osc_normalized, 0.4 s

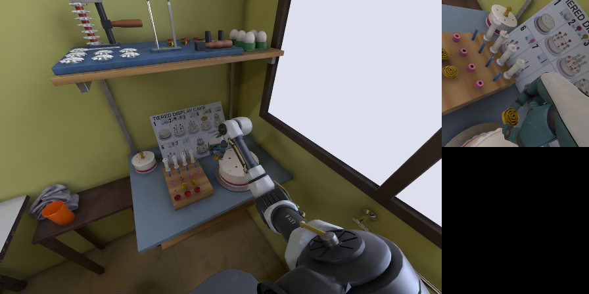R 567 -338 148, 0 1 -100, 88 48 0, 13, tips 15 28 124, 15 66 125, 6 45 63, -10 43 56, -22 42 51. Base. Head -32 40. Camera 65 -50 699, 65 -40 -65, -53 -85 0

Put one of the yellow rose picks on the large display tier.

[0.008, -0.193, -0.017, -0.010, 0.001, -0.071, 1.00, 0.000, 0.000, 0.000, 0.000, 0.000, 0.000, 0.000, 0.000, 0.000, 0.000, 0.000, 0.000, 0.000, 0.000, 0.000, 0.000, 0.000, 0.000, 0.000, 0.000]
